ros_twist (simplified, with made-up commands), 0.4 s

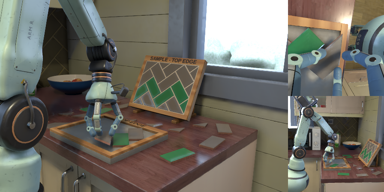R 232 24 69, -23 -25 -94, -92 39 12, 38, tips 0 -30 146, 19 11 144, -23 18 146. Base. Camera -251 -601 359, 71 67 -22, 68 -73 1

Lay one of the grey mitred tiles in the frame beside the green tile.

twist: {linear: {x: -0.001, y: -0.002, z: -0.001}, angular: {x: 0.00, y: 0.00, z: 0.00}}
gripper: {position: 0.024}
thumb: {thumb_x: 0.000, thumb_y: 0.000, thumb_z: 0.000}
index: {index_x: 0.000, index_y: 0.000, index_z: 0.000}
middle: {middle_x: 0.000, middle_y: 0.000, middle_z: 0.000}
cmd_vel: {linear: {x: 0.000, y: 0.000}, angular: {z: 0.000}}
